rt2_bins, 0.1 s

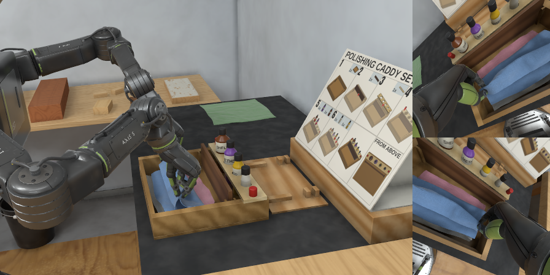R 475 -230 79, -27 5 -96, 96 0 -27, 0, tips 16 51 121, 15 65 124, 7 45 63, -10 43 56, -22 42 51. L 473 -16 75, -27 -6 -96, -96 -2 27, 0, tips 18 -40 123, 21 -54 125, 7 -45 63, -11 -43 56, -22 -42 51. Base. Camera 386 -1121 591, 17 91 -39, 98 -20 -5

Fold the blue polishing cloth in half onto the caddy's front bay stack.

0 131 128 130 128 126 128 255 128 128 128 128 128 128 128 128 128 128 128 128 128 128 128 131 128 131 127 125 128 254 128 128 128 128 128 128 128 128 128 128 128 128 128 128 128 128 128 128
